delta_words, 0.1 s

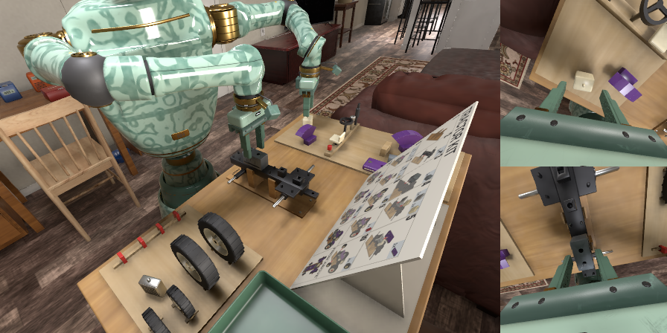R -24 367 545, 0 100 0, -65 0 -76, 43. L 174 412 845, 0 100 0, -36 0 -93, 64. Base. Camera 498, -6 61 79, 100 9 0

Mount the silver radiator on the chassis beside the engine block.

R left 12 up 37 near 18 cw 4 L right 0 B500500500
